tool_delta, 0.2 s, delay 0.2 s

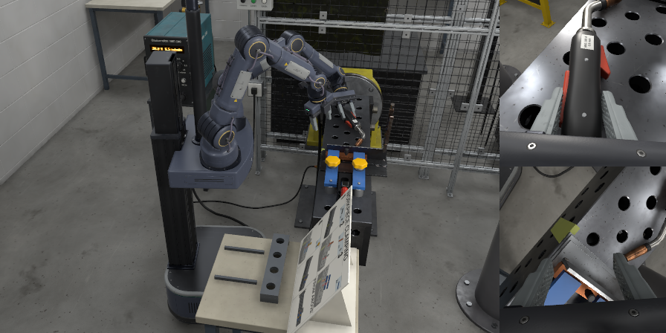R 270 919 1706, 21 95 25, 75 -32 58, 66. L 436 1045 1993, 19 55 -81, -98 5 -20, 40. Base. Camera 1177, -1 55 83, 100 2 0

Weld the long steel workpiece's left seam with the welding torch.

R500500500 L527501483505501510460 B500500500
